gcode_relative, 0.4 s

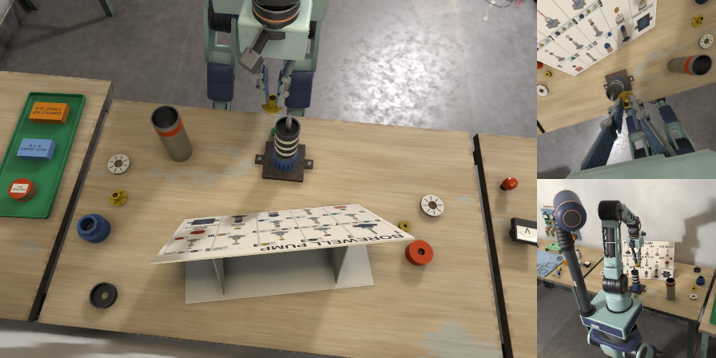R 403 67 262, -1 0 -100, -5 -100 0, 16. Base. Camera 799 93 784, -40 -3 -92, -10 99 1

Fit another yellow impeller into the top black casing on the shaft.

G91 G1 X4.3 Y28.4 Z-4.2 A-0.4 B0.2 C2.1 S12.7
